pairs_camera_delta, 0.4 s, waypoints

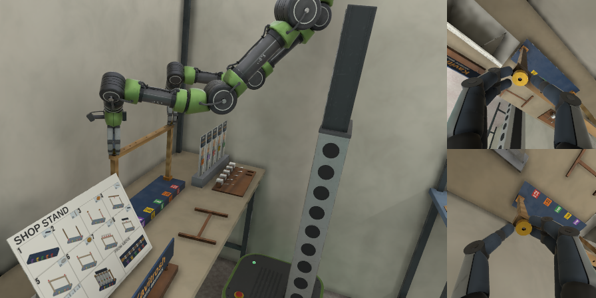R -245 -132 1566, -9 94 32, 31 33 -89, 24, tips 0 -21 145, 12 20 146, -12 21 147. L -381 -2 1182, -9 94 32, -28 -33 90, 30, tips 0 24 145, 12 -23 147, -12 -23 146. Base. Camera 794, 10 -93 -36

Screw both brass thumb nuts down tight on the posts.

R: position x=-3 y=+0 z=-1 rotation rx=+5.0 ry=-47.6 rz=-18.0 grip=+8 thumb thumb_x=+0 thumb_y=-4 thumb_z=+0 index index_x=+0 index_y=+4 index_z=+0 middle middle_x=+0 middle_y=+4 middle_z=-1 | L: position x=-4 y=-1 z=-1 rotation rx=+5.0 ry=-48.4 rz=-18.1 grip=+3 thumb thumb_x=+0 thumb_y=+2 thumb_z=+0 index index_x=+0 index_y=-1 index_z=+0 middle middle_x=+0 middle_y=-1 middle_z=+0 | base forward=+0 left=+0 turn_left=+0.0
